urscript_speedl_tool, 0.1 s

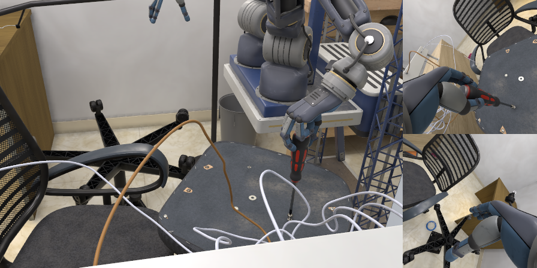R -89 337 1221, 0 100 0, -98 0 -18, 81, tips 13 -10 103, 18 89 104, 3 90 105, -11 90 102. L 192 430 689, -4 100 -3, 95 4 30, 21, tips 13 -20 104, 19 -52 105, 5 -55 105, -8 -36 47. Camera 1289, 0 51 86, 100 -1 0

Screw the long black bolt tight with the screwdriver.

speedl(in_tool([0.001, 0.000, 0.000, 0.00, 0.00, 0.00]), a=5) # right
rq_move(0) # right
set_thumb([0.000, 0.000, 0.000]) # right
set_index([0.000, 0.000, 0.000]) # right
set_middle([0.000, 0.000, 0.000]) # right
set_ring([0.000, 0.000, 0.000]) # right
speedl(in_tool([-0.002, 0.009, 0.001, 0.09, 0.10, 2.14]), a=5) # left
rq_move(236) # left
set_thumb([0.000, 0.000, 0.000]) # left
set_index([0.000, 0.000, 0.000]) # left
set_middle([0.000, 0.000, 0.000]) # left
set_ring([0.000, 0.000, 0.000]) # left
